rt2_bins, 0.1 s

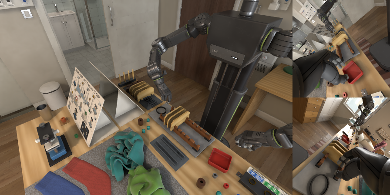R 404 -122 122, 0 3 -100, 2 100 3, 17, tips 13 24 105, 20 55 106, 5 54 106, -8 34 53, -18 33 49. L 375 329 160, 1 0 -100, -21 98 0, 24, tips 13 -21 104, 20 -58 106, 5 -57 105, -8 -34 55, -18 -32 50. Base. Camera 907 366 734, -45 -62 -65, -80 60 -2

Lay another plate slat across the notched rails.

0 128 109 127 127 127 129 201 128 128 128 128 128 128 128 128 128 128 128 129 128 128 128 128 128 128 128 128 128 178 128 128 128 128 128 128 128 128 128 128 128 128 128 128 128 128 128 128
